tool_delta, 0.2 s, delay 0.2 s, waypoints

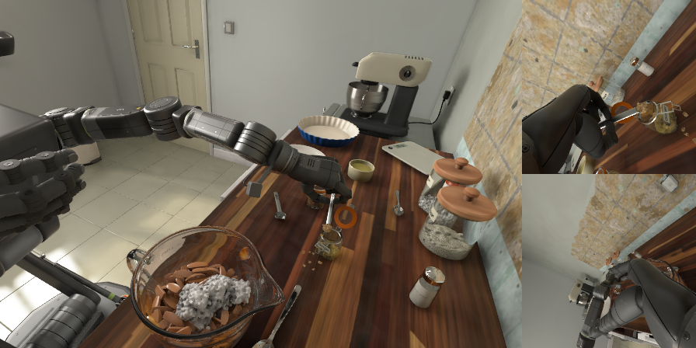R -233 133 240, 34 -7 94, 94 12 -33, 96, tips 15 -12 123, 21 106 124, 4 106 125, -13 107 122, -28 104 102. L 182 370 473, 52 84 16, -81 42 41, 0, tips 18 -34 107, 19 -55 109, 6 -44 66, -10 -41 59, -22 -41 53. Camera 1385, 3 54 84, 100 -5 0

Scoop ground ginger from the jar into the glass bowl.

R500500500500500500500 L500500500500500500499t500496498i500503498m500501501r500500501l500500500
